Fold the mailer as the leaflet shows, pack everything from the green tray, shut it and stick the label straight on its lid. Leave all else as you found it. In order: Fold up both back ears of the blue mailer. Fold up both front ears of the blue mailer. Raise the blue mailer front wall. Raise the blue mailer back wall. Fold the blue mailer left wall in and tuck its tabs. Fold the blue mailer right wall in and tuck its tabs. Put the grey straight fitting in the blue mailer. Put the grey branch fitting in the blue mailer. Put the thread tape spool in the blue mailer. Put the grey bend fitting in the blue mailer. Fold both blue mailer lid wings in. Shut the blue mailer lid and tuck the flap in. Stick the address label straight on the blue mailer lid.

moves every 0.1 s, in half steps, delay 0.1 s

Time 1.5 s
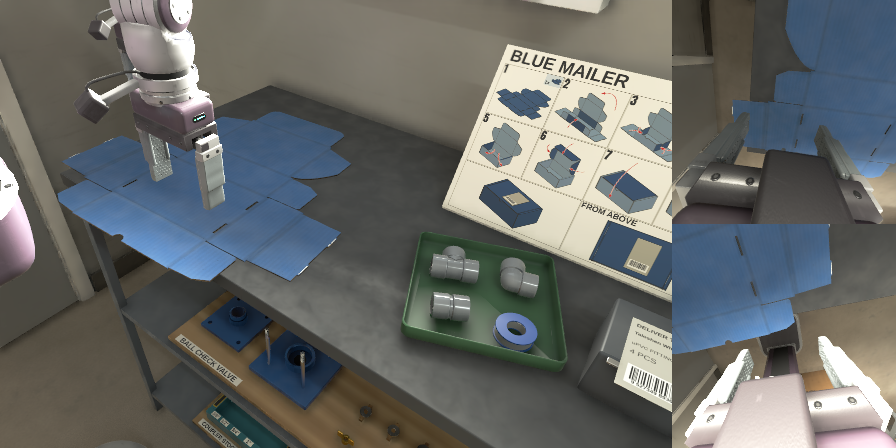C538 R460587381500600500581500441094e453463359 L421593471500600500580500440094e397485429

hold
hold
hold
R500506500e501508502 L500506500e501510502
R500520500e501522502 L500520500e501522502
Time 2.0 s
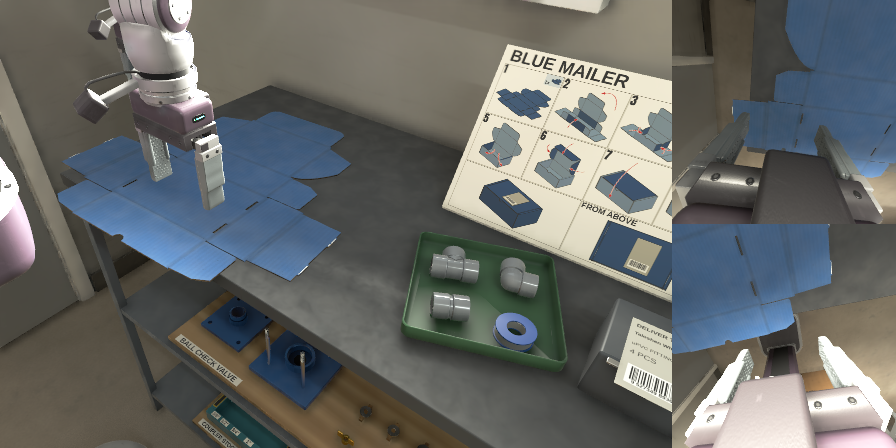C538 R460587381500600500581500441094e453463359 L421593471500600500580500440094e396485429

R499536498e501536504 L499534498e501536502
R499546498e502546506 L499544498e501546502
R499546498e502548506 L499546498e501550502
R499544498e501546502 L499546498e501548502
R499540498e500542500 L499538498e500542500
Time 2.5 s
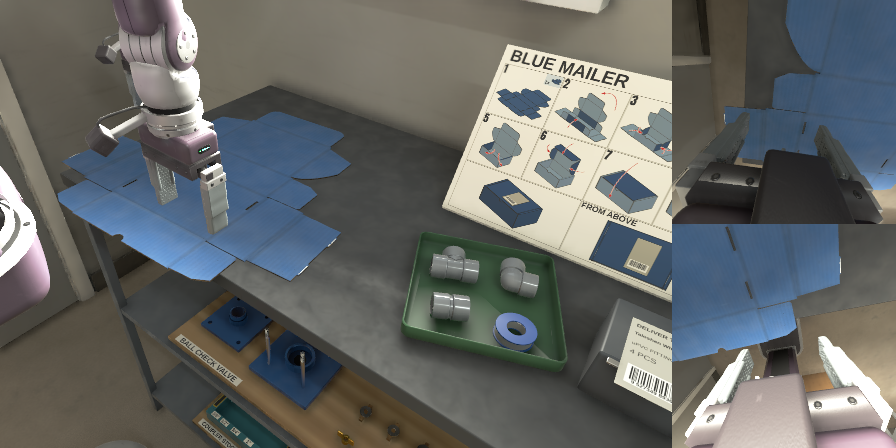C538 R460598381500600500581500441094e453473360 L421604471500600500580500440094e397494430

R499528498e498534492 L499526496e499534496
Re498518492 L499510498
R499500496
L499498498
hold
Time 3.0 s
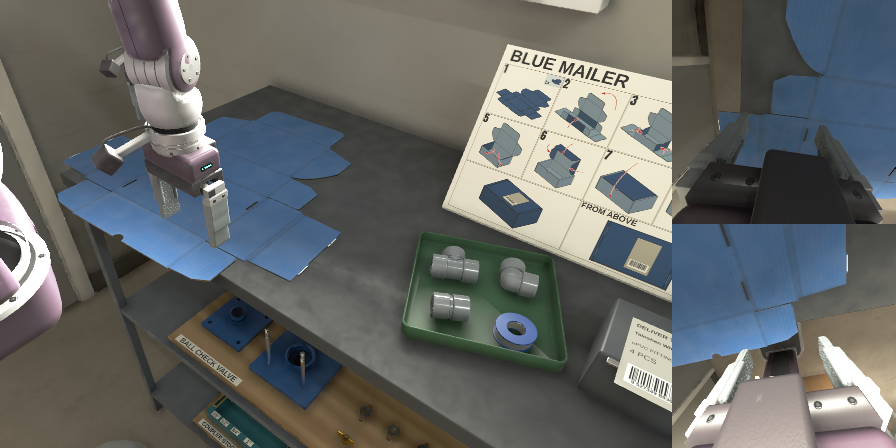C538 R460603381500600500581500441094e453479359 L421609471500600500580500440094e396501429

hold
R517514531500498500460 L485504461500498500460
R532528564500496500460 L471508425500496500460
R540532576500496500460 L468508414500494500460
R540532578500496500460 L468510414500494500460
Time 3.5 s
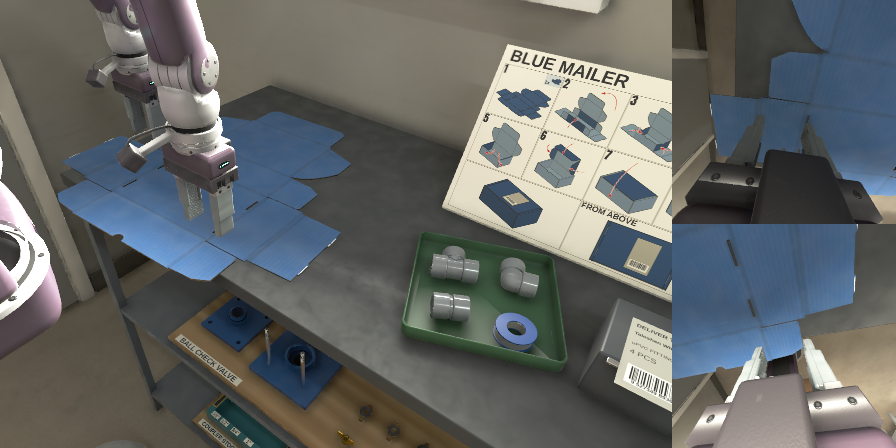C538 R464607390500600500582500442040e455484363 L417610461500600500581500442054e396497427

R538534577502496499463 L473516425500496500460
R534534569502496499500 L478522442498496501478
R525528551 L491522475
R515520533 L504518505
R507512519 L506512513
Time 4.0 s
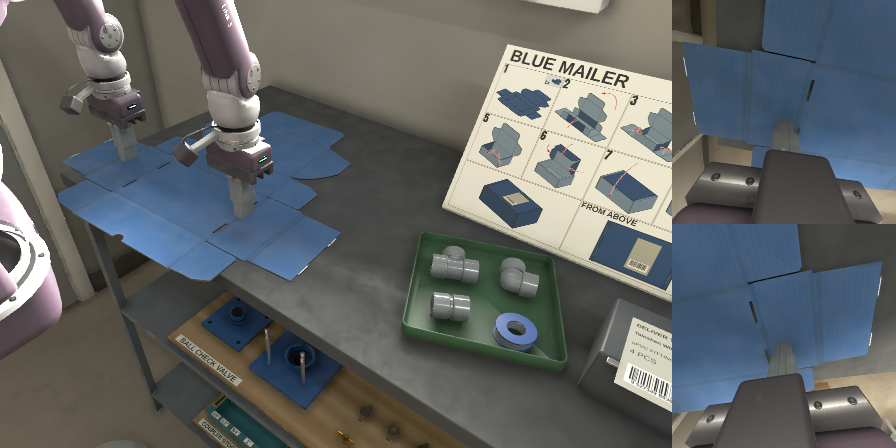C538 R473616407499600499583500445000e461497374 L412616448500600500583500445000e396494423

R502506508 L502506508
R501500502 L501500502
hold
hold
hold
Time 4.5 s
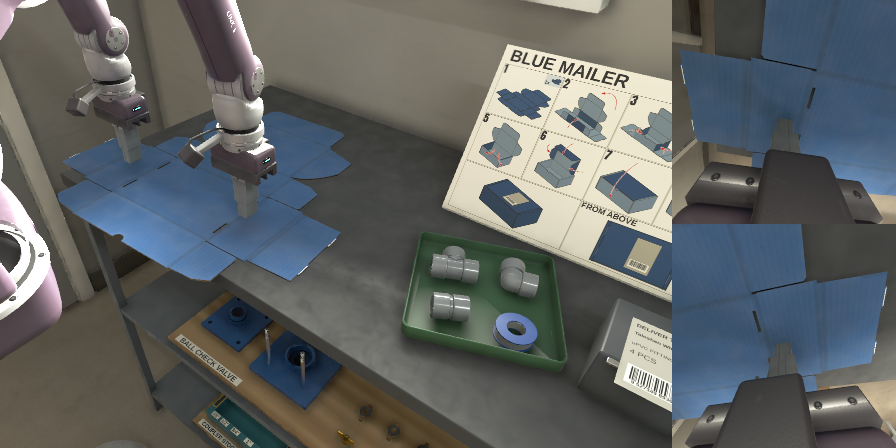C538 R474617410500600500583500445000e461500375 L413617450500600500583500444000e397497425

hold
hold
L499496496
R499498496
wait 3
R499510498 L499510496
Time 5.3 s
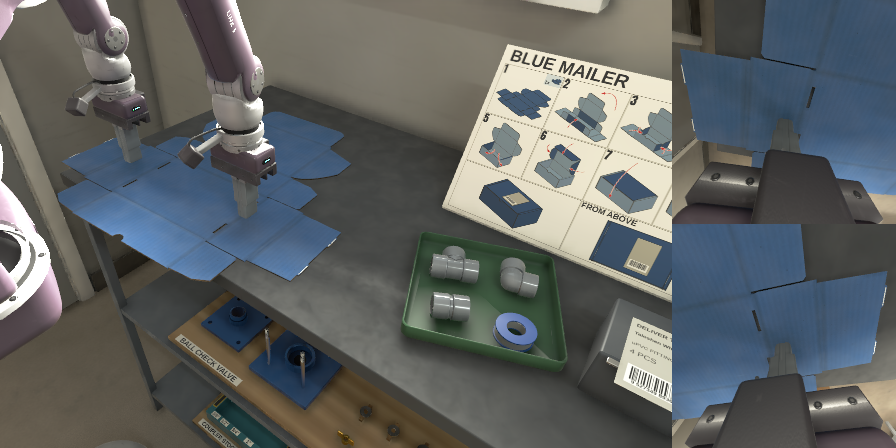C538 R474617409500600500583500445000e461500375 L413617450500600500583500444000e397496425

R498520499 L501520496
R498522499 L501520498
R499518498 L499516498
R499512498 L499512496
R499508498 L499508496
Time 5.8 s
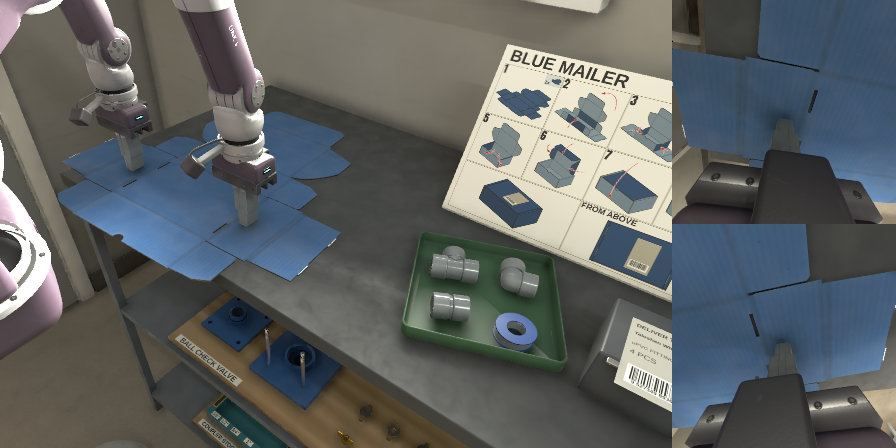C538 R473622409500600500583500445000e462504377 L413622449500600500583500444000e398500426

R499506498 L499506498
R501506498 L501506498
R511508495 L512506499
R521508494 L522506498
R527508492500502500500 L531506498500502500500
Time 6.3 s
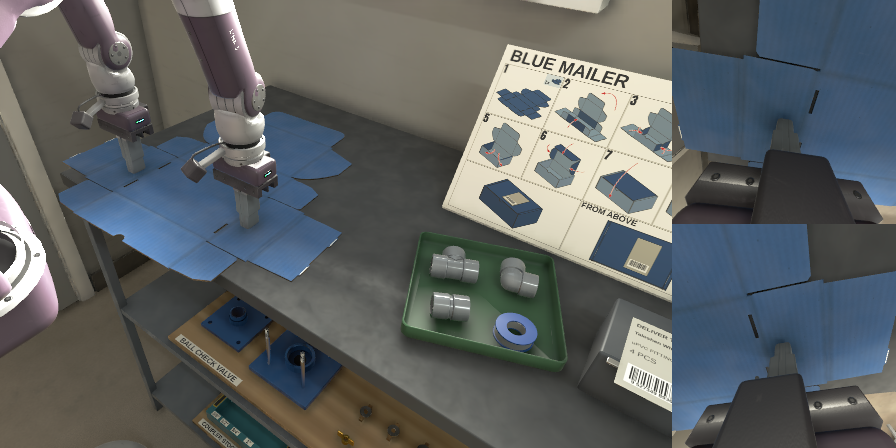C538 R474623409500600501583500445000e462505377 L414623449500600500583500445000e399501426

R531508491 L532506497
R531508491498502501500 L535506499500502500500
R531508491498504501500 L533506499500502500500
R529508492 L532506497
R528508490499502498500 L532506497500502500500
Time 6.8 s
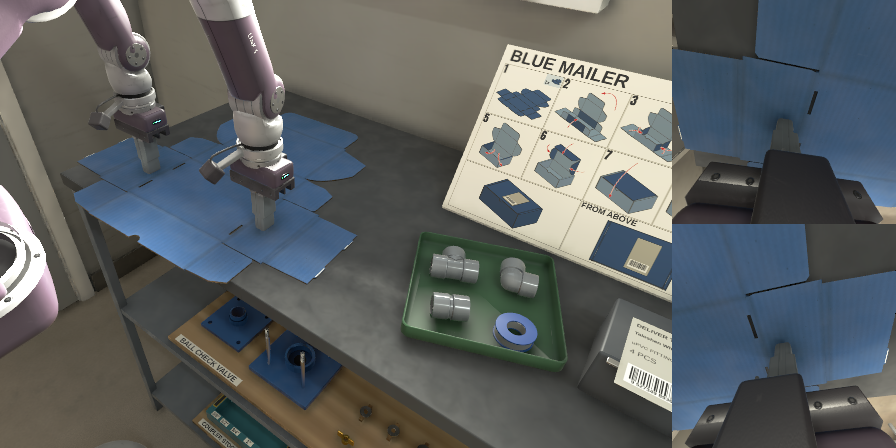C538 R481623408500600500582501443000e467506376 L422623449500600500582500443000e403503425

R529508492 L532506497500504500500
R529508492498502501500 L532506497
R529508492 L532506497
R529508492500502500500 L533506499499502498500
R529508492500504500500 L533506499
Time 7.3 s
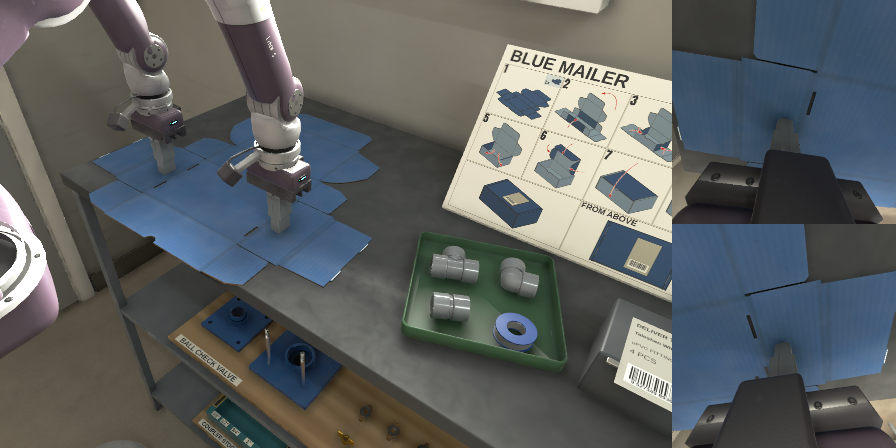C538 R488623407500600501582500442000e471507374 L429623449500600500581500442000e407505423

R526504491 L531504498500502500500
R519492493 L520492498
R513476496 L509476502
R520460505 L503460518
R534456511 L500456537
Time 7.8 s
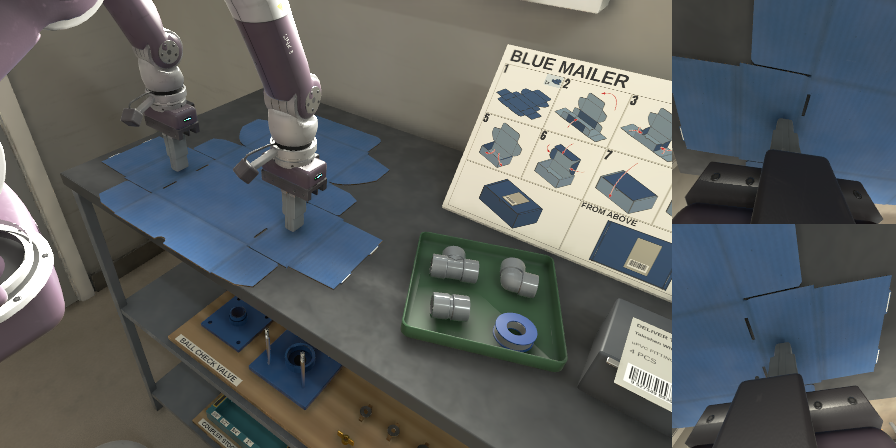C538 R494620406499600500581501441000e474505372 L435620450500600500581500441000e409505421

R554470522 L502470560
R570490528 L504490576
R577498530 L509498583
R575498529 L508498581500500500500
R565496524499500498500 L504496567
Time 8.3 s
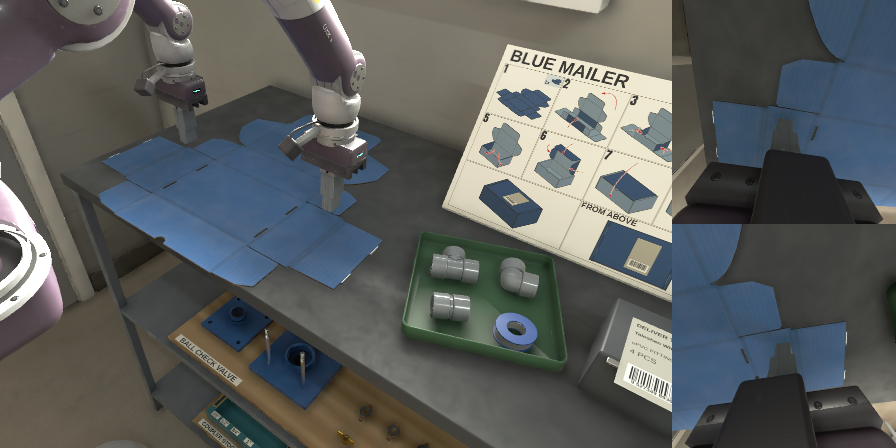C538 R511615414499600500581501441000e480509371 L436615468500600500581500441000e406508427

R551496519 L502496553
R532496512 L501496535
R516498506 L500498516
R507498502 L500498506
hold
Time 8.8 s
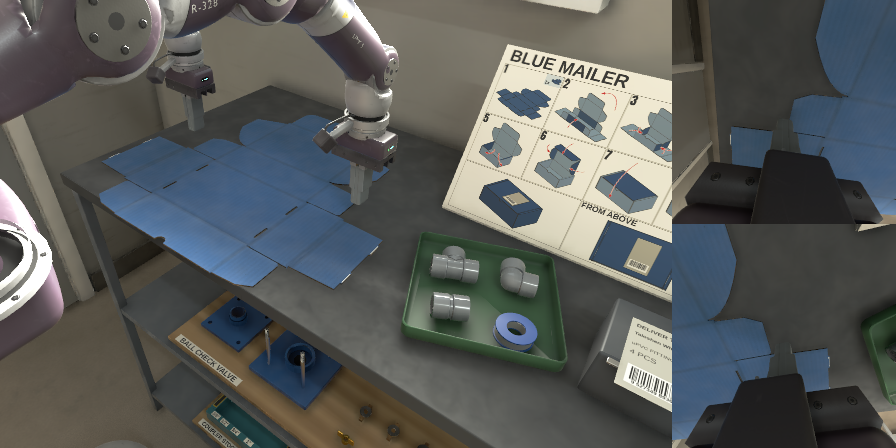C538 R521614418500600500581500441000e485518372 L437614479500600500581500441000e404517432

hold
hold
hold
R491524505 L491524496
R484546509500498500500 L486546496500498500500
R488540508 L489542497
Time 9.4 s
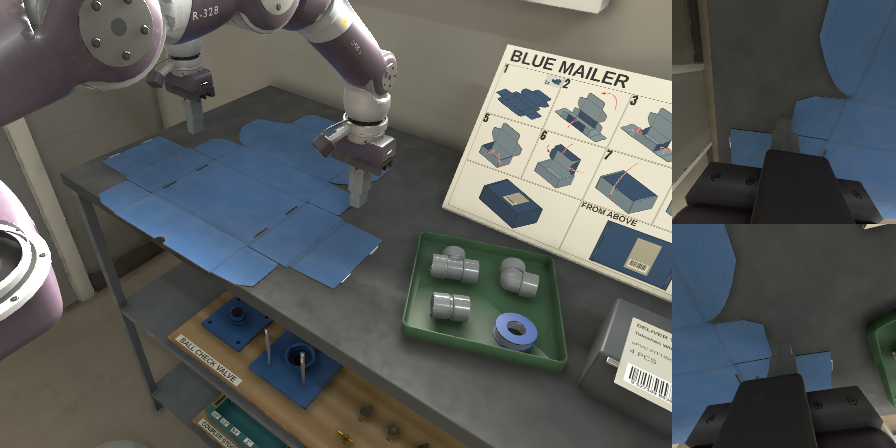C538 R520618418500600500581500441000e485520372 L436618479500600500581500441000e404519432

R495522504 L496524499
R499514498 L497514497
R497512497 L499510496
R494506500 L505504495
R489504505 L510504491
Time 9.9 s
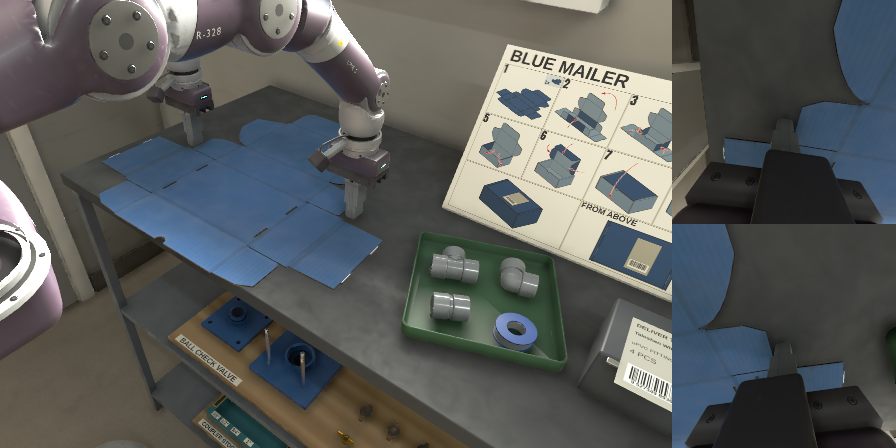C538 R519623419500600500581500442000e485526374 L435623479500600500581500442000e404523433

R489504505 L513502488
L515500487
L510498491
L503492495
L501482496
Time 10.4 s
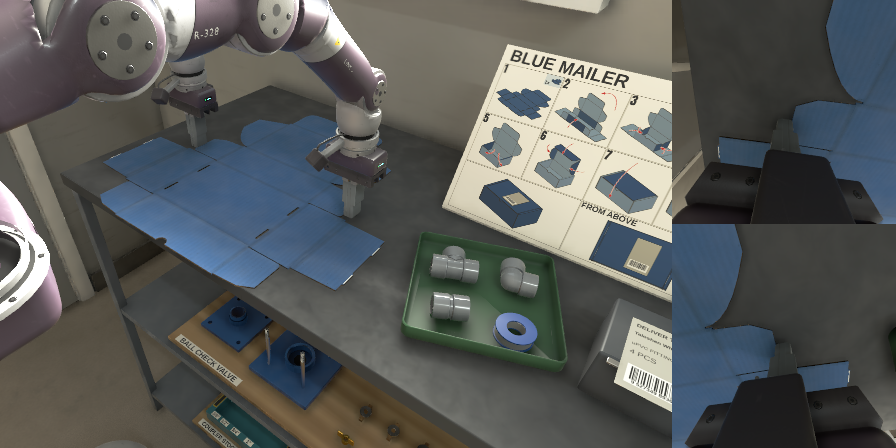C538 R518623420501600500581499442000e484526374 L438623477499600500581501442000e406524432

L503472497
L507464494
L512462490
L515462487
L519464484
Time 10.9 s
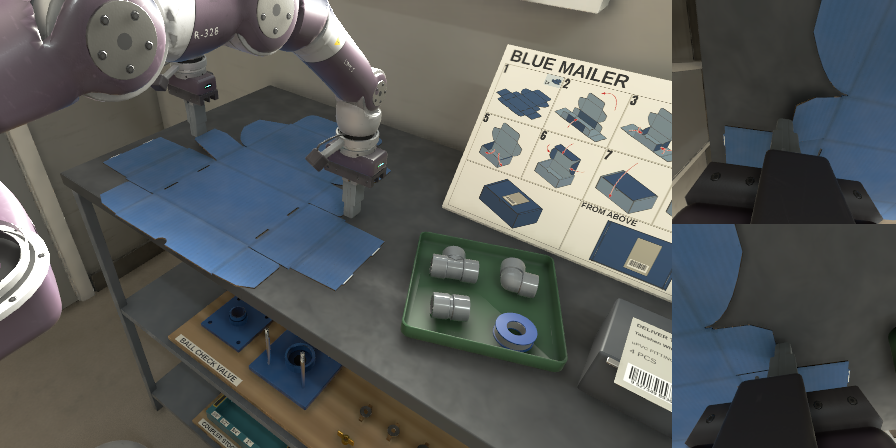C538 R518623420501600500581499442000e484526374 L439615476500600500581501442000e406518431

L522472483
L524480481
L529490477
L534498474
L534500474
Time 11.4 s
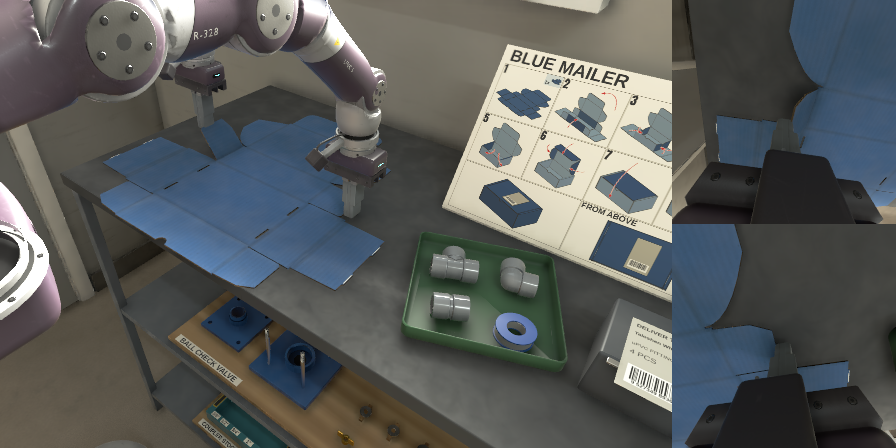C538 R518623420501600500581499442000e484526374 L445610472499600500581500442000e408513428

L533500476
L533506476
L532514474
L530518475
L527520478
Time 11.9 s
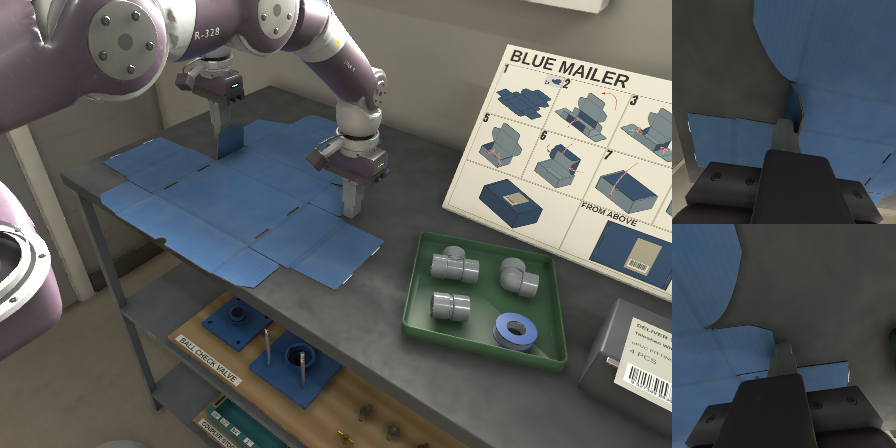C538 R518623420500600500581500442000e484526374 L455612465500600500581500442000e414516424

L522526481
L519532486
L512536490
L505534495
L501524498
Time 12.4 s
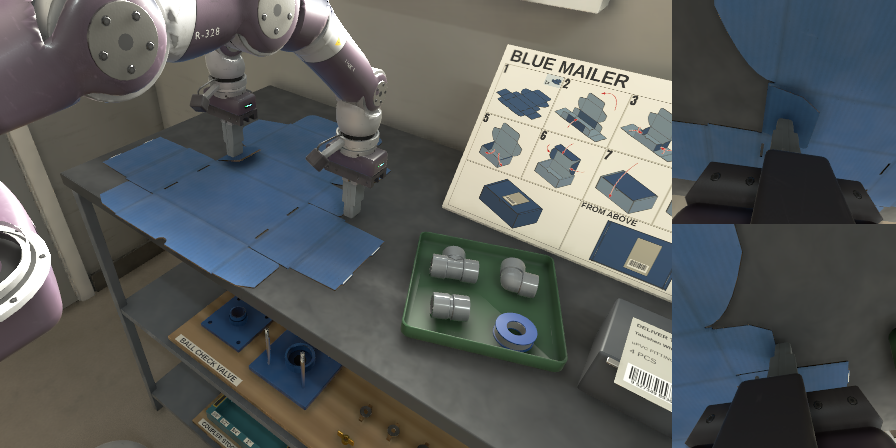C538 R518623420500600500581500442000e484526374 L460620461500600500581500442000e418523422

L499516498
R490502503
R487500506
R487498506
R487492506
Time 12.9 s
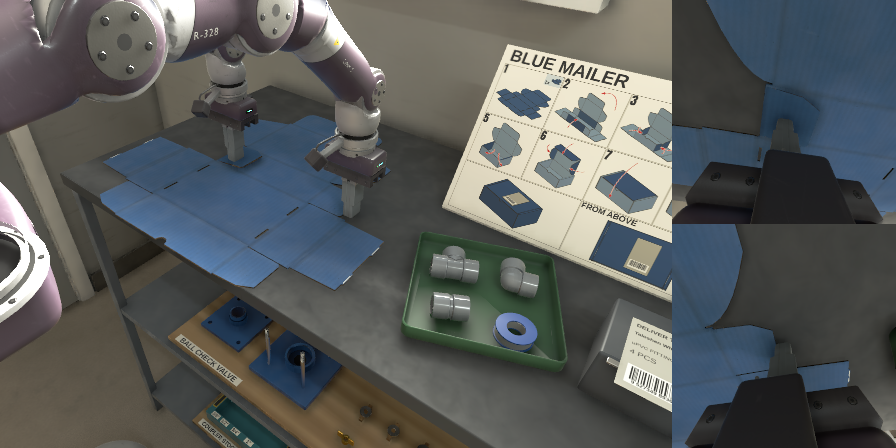C538 R518623420501600500581499441000e484526375 L460621461500600500581500442000e418525422

R487482506
R488472508
R484466509
R480462512
R477464515
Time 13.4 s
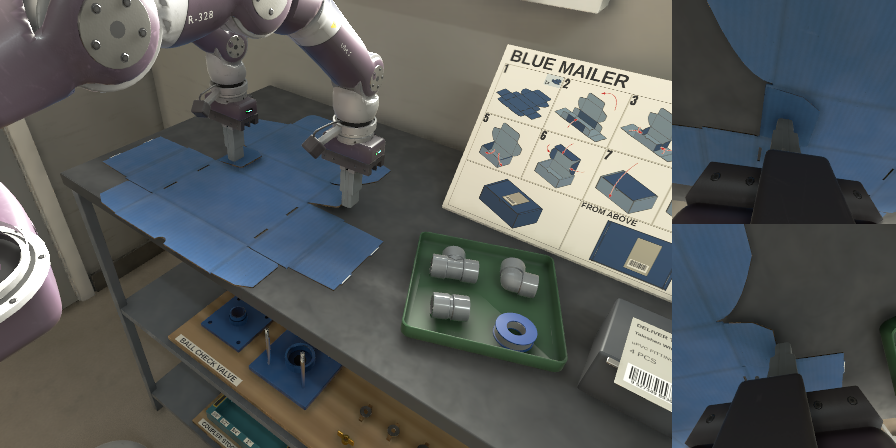C538 R517617421501600499581499442000e483522374 L460621461500600500581501442000e418525422

R474468518
R472476518
R470484521
R465492524
R461500525
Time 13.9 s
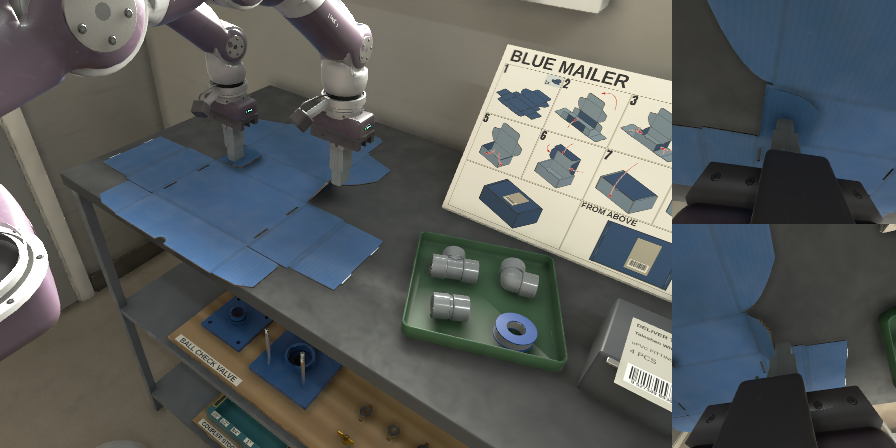C538 R511609425501600499581499442000e479516375 L460621461500600501581500442000e418526422

R464500527
R465502524
R465508524
R467514524
R467518522
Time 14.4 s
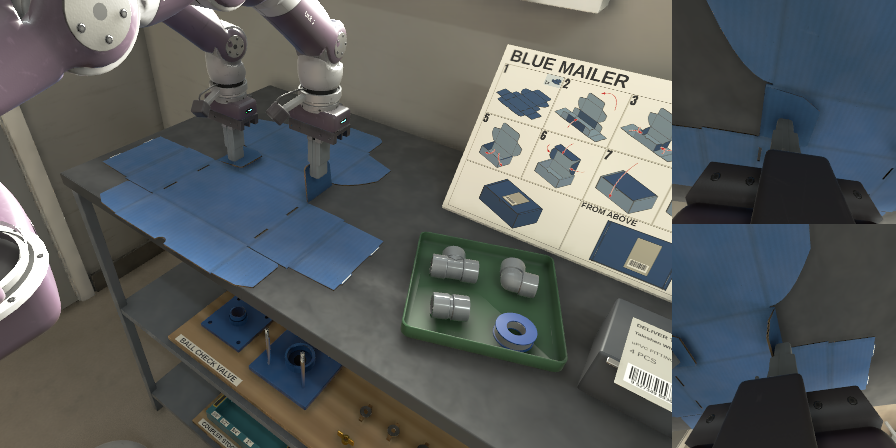C538 R501611432500600500581500442000e474517379 L460621461500600500581500442000e418525422

R470520521
R474526518
R481532514 L498504499
R486536510 L492468502
R491534505 L487428506
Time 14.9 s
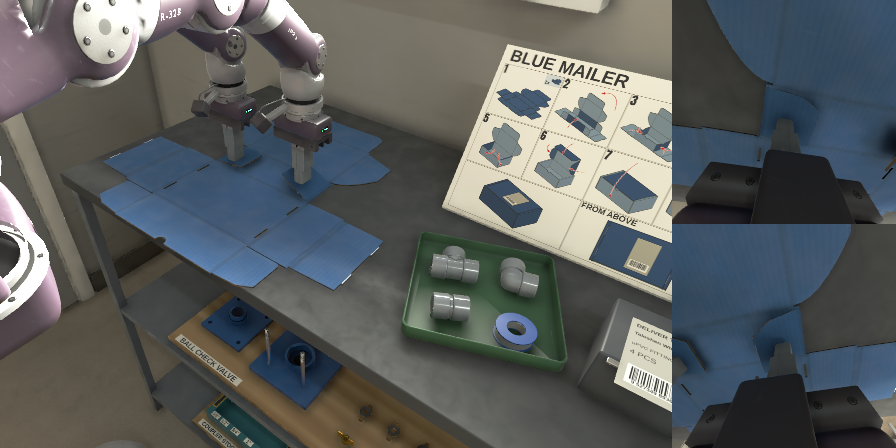C538 R495618437500600499581500442000e470524383 L460621461500600500581500442000e418525422

R496520499 L481400507
R499500496 L471402502
R504464493 L450432483
R509424489 L425468463
R512402482 L412492452
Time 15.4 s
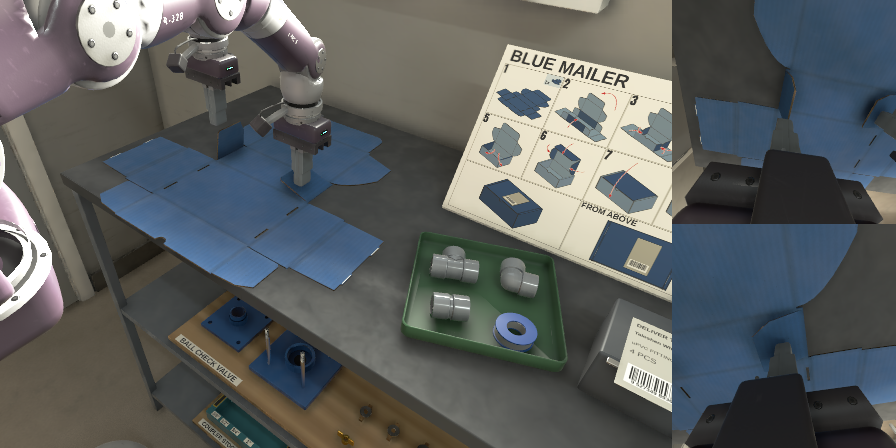C538 R495616437500600500581500442000e470525383 L452601460500600500581500442000e412505420

R510406470 L409504451
R498436442 L408516453
R487472416 L409524457
R483496403 L410528459
R482510399 L410528461
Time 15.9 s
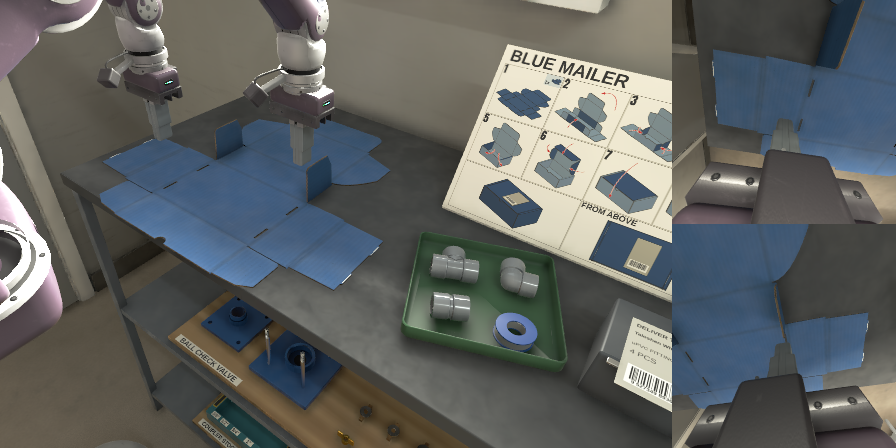C538 R495600423500600500581500442000e470502375 L427605449501600500581500442000e402491417

R484520399 L410530461
R487526402 L416530459
R489528401 L431530461
R490528403 L452526468
R490530403 L474516480
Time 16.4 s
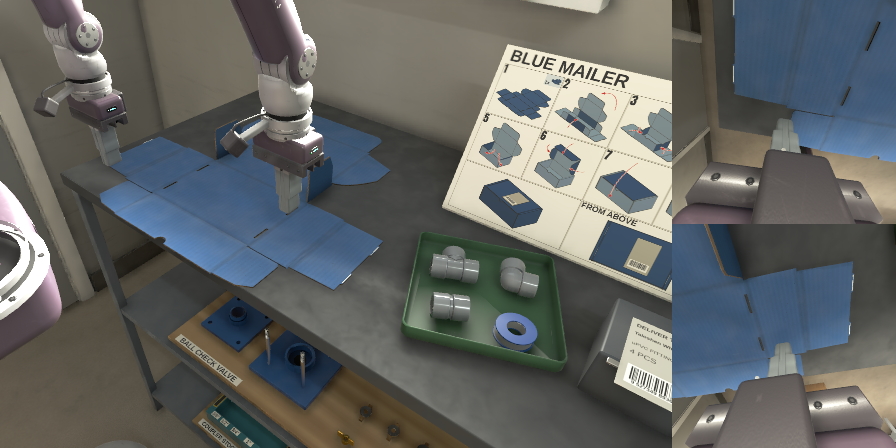C538 R492607397500600500581500442000e471492365 L406614439500600500581500442000e394490419

R491530407 L492504494
R488528427500500500500
R488524449
R490514472
R493508483 L498500499
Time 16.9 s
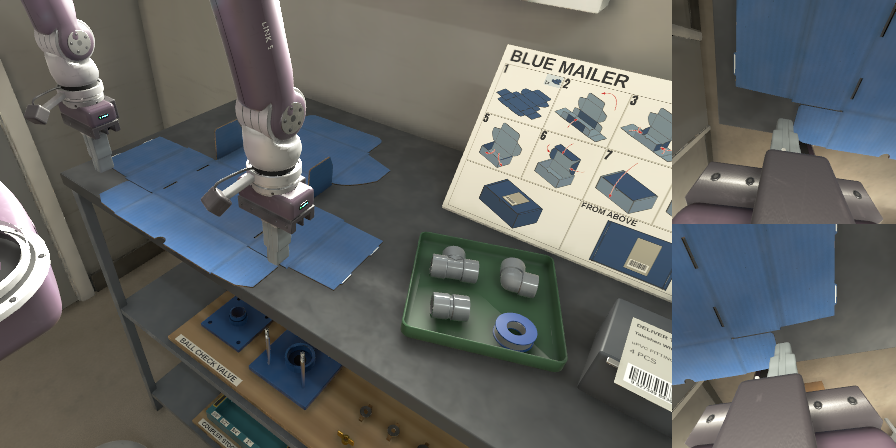C538 R490615377500600500581500442000e475492358 L404615437500600500581500441000e393491420

hold
hold
L499498498
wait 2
R497520497e499502498 L501518496e515516517
R496538495 L504538493
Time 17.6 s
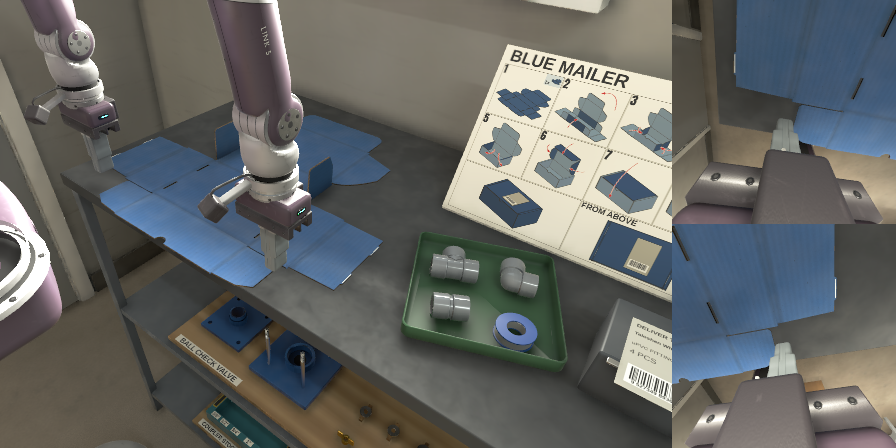C538 R489616376500600500581500442000e475492358 L404615437500600500581500442000e393491420

R498534499 L505536495
R498522499 L501522498
R497514497 L499512496
R498510499 L499510496
R494504502 L505506495
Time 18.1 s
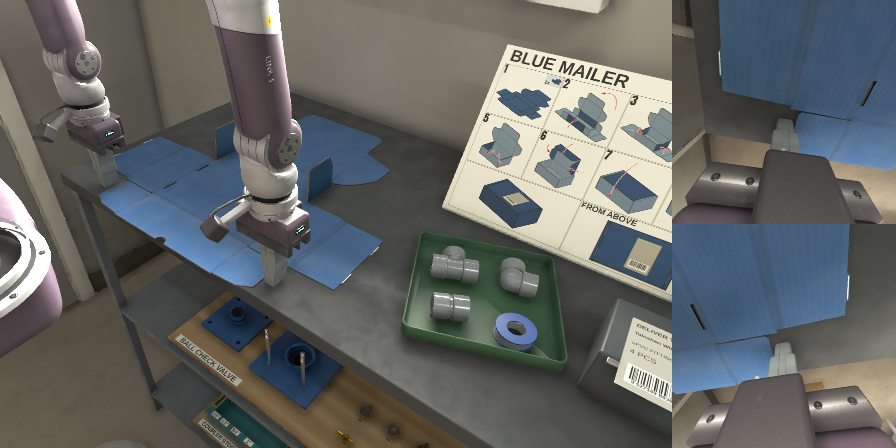C538 R489623376500600500581500442000e477499360 L405623436500600500581500442000e397497424

R490502507 L510500493
L514500490
L514498490
L507494494
L505490496
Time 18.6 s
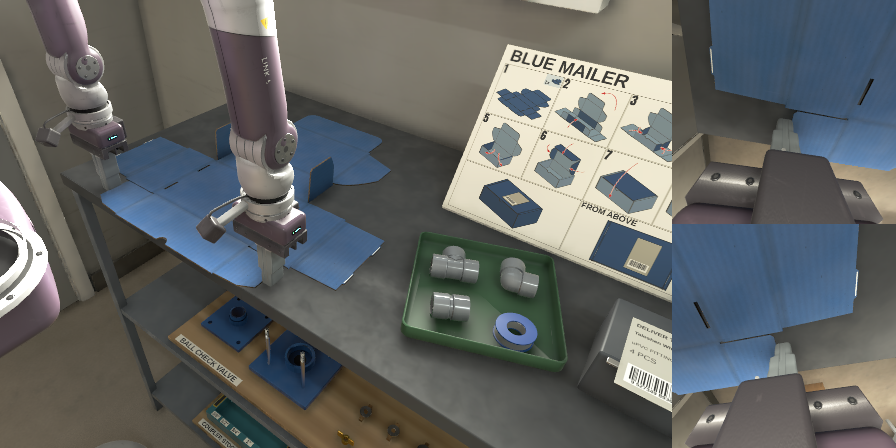C538 R488624377501600500581500442000e476499361 L407624435500600500581500442000e399498423

L505480496
L507472494
L510466491
L511464489
L517464487
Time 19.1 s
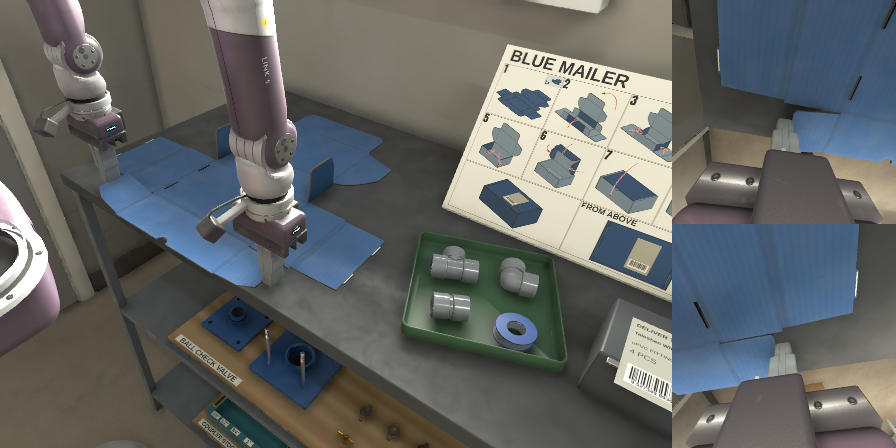C538 R488624377501600500581499442000e476499361 L407618434499600500581501441000e398493420

L520468484
L524474481
L526480480
L529490477
L534498474
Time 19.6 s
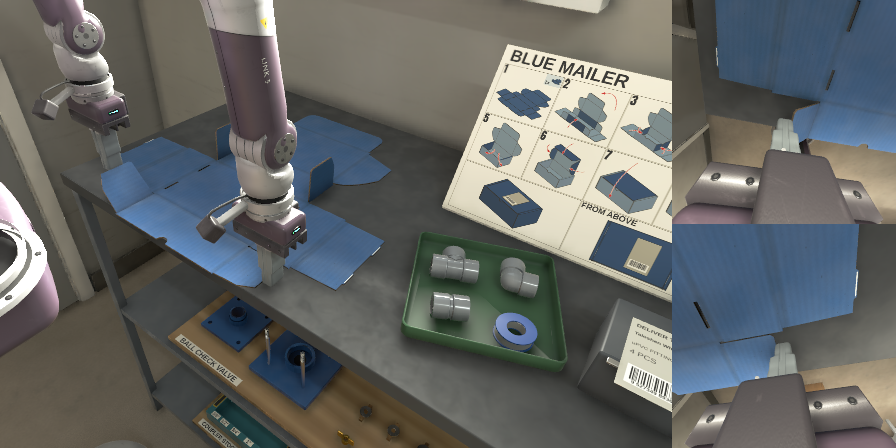C538 R488624377501600500581499442000e476499361 L412610431499600500581501442000e399486414

L532498474
L530502475
L530508475
L533512476
L531516477
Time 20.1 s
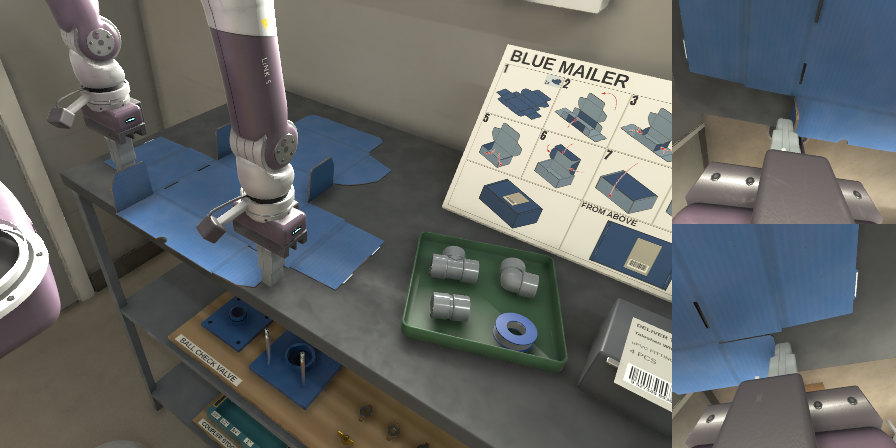C538 R488624377500600500581500441000e476499361 L421610424500600500581500442000e405487409

L527520478
L524526481
L519532484
L512534490
L507532494
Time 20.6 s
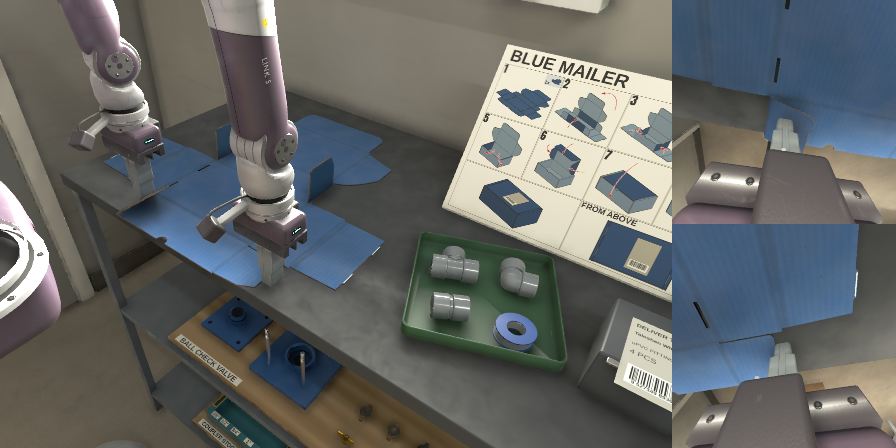C538 R488624377500600500581500441000e476499361 L429617419500600500581500442000e412493407

L501524498
R496500501 L498514499
R493500504 L498510501
R489498505
R490496507
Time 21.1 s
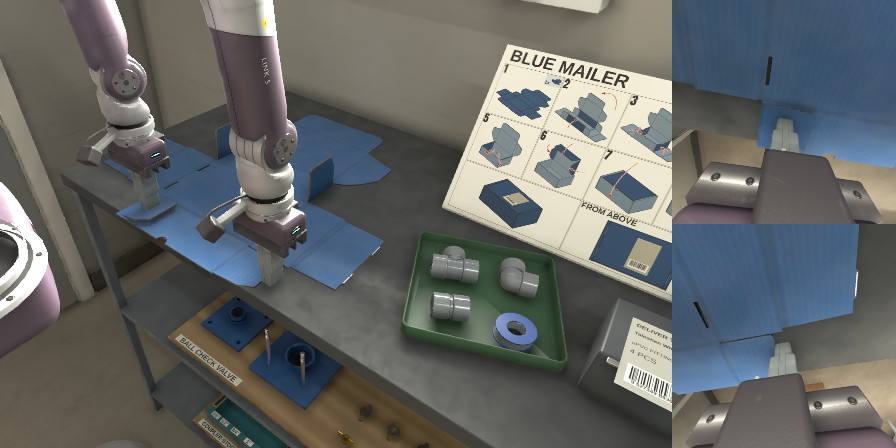C538 R488624377500600500581500441000e476499362 L430622418500600500581500442000e415497407

R490490507
R490480507
R490472507
R486466508
R484462511
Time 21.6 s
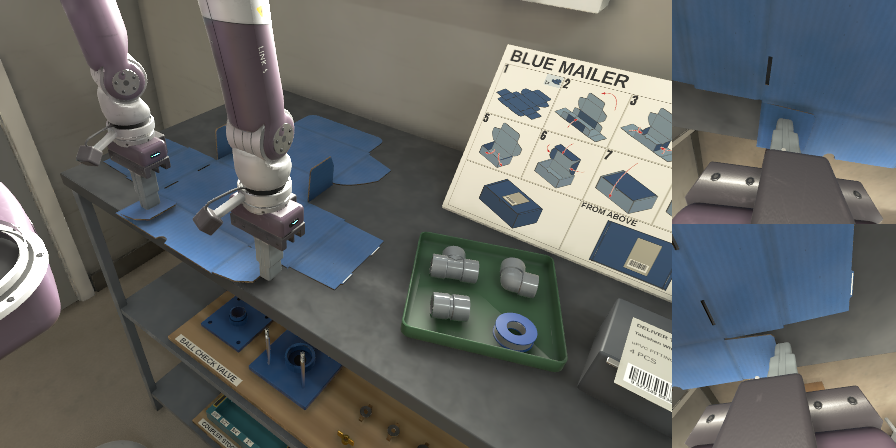C538 R487620377501600499581499442000e474496361 L430622418500600500581500442000e415497407

R479464514
R478466517
R476474517
R472482520
R467490524
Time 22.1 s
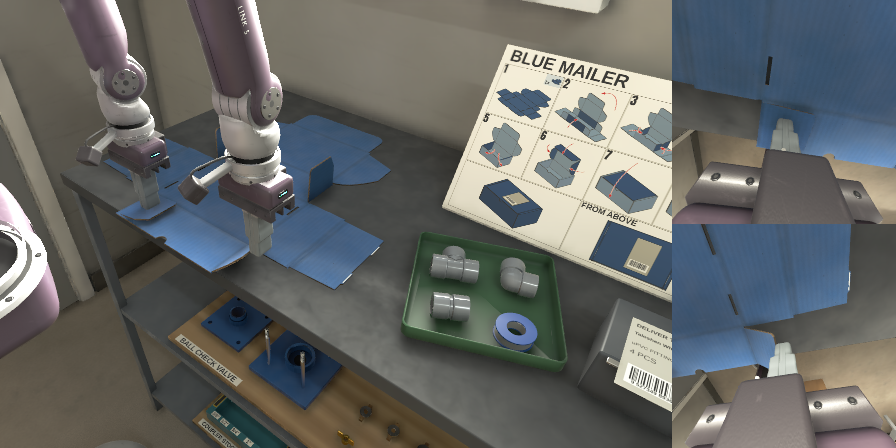C538 R483611380501600500581499441000e468489359 L430622418500600500581500442000e415497407

R464498527
R464502527
R467504524
R467508524
R467512524
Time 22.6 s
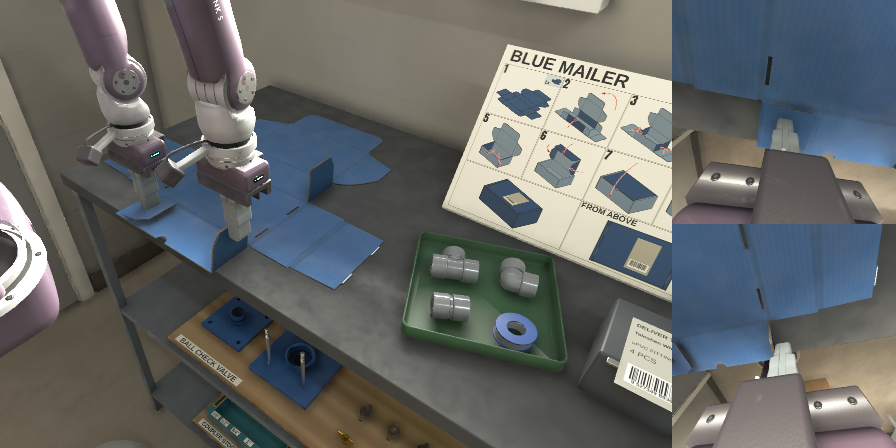C538 R474610387500600500581500442000e462488362 L430622418500600500581500442000e414497407

R467516524
R470520521
R474526518
R479532514 L498502499
R486534510 L494470502
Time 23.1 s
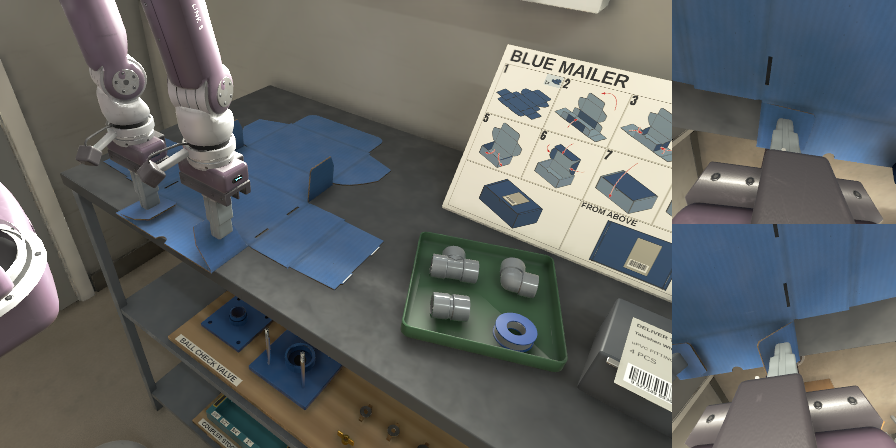C538 R466615393500600500581500441000e457493368 L430622418500600500581500442000e414497407

R493532504 L489430505
R496520499 L486406508
R497502497 L493408510
R502462493 L527438513
R511420489e501430475 L565470517e502494491
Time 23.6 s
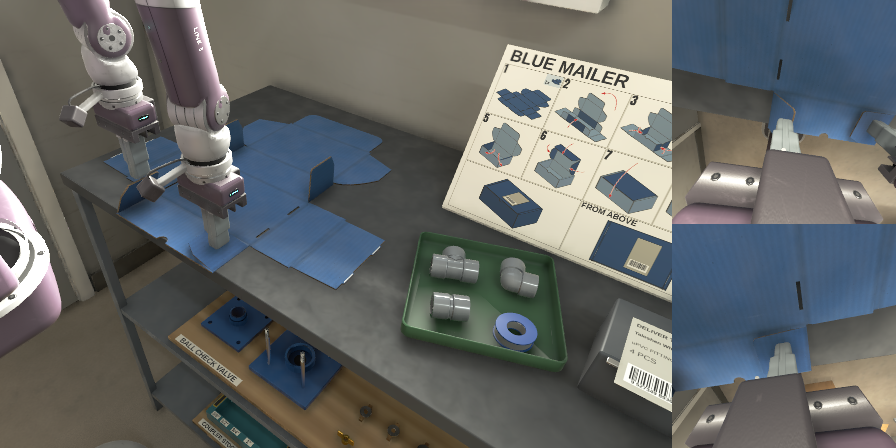C538 R464621394500600500581500441000e457498372 L428605420501600500581500442000e406483403

R519402486 L585498516
R518408483500498500500 L586520511500500500540
R512440484498486501500 L575544502500500500540
R506474490498472501500 L563558495501500498540
R503490495500466500500 L548560493501500498540
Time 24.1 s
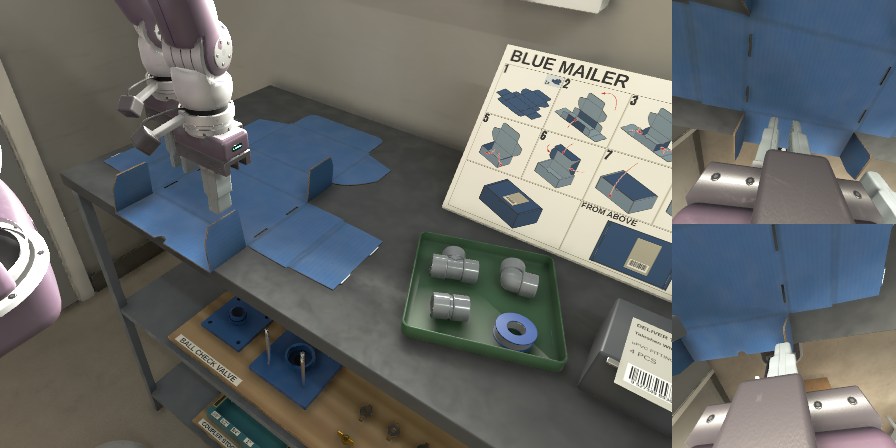C538 R468601391500600501584500445000e456481361 L448606423499600500581500442033e415492402

R502494493500464500500 L536550494499500498540
R502496491500464500500 L520528497499500498523
R502496491500464500500 L506508498501500498500
R502496491499464498500
R502496493499464498500
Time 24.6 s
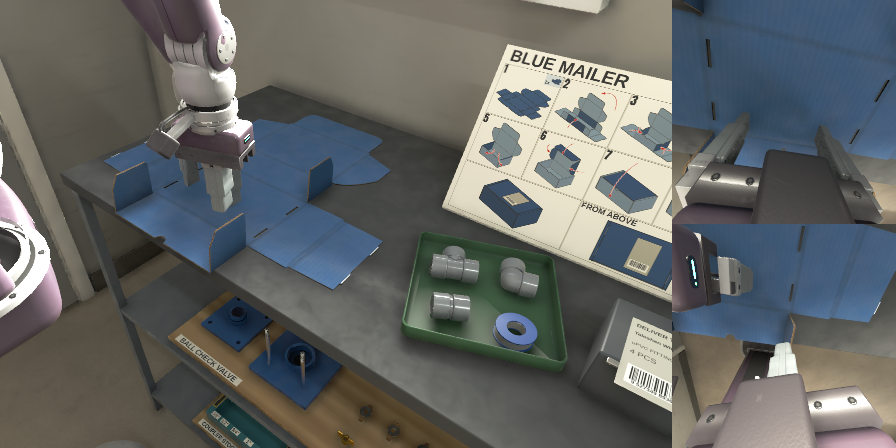C538 R469599389500600501597501476000e457479360 L457617422500600500581500442094e422502403

R502498493500464500500 L498498499
R502498493500464500540
R502498493500464500540
R502498493500464500540
R502498493500464500540
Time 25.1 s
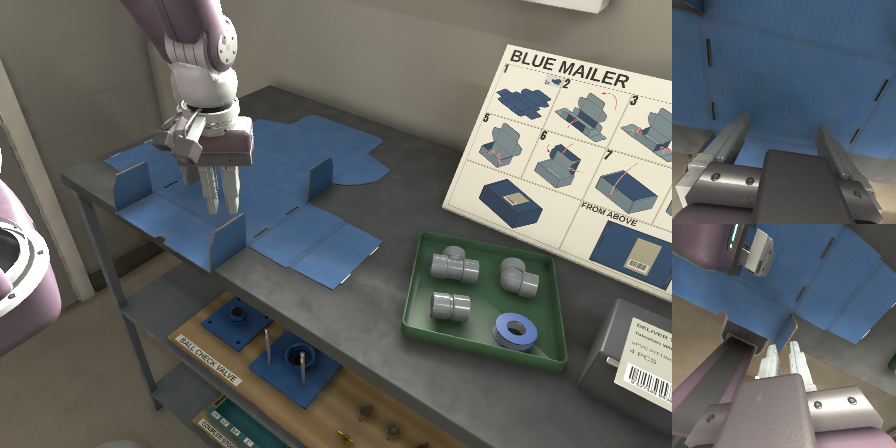C538 R470599388500600500599500510033e457479359 L457617422500600500581500442094e422502403

R500498494500466500540
R500500494500466500523
R501502496500466500500
R499500496500480500500
R498498499500494500500
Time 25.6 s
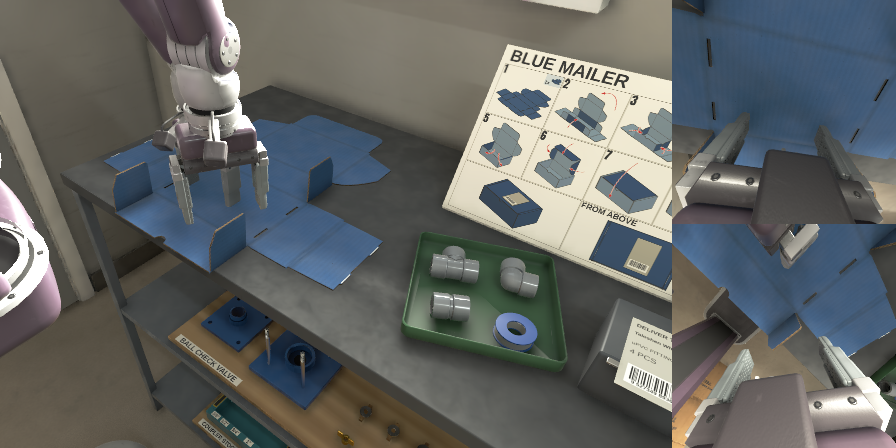C538 R471599386500600500590500543094e458479358 L457617422500600500581500442094e422502403

R498498499
hold
R498500499500498500500
R498502499500484500500
R498504499500472500500
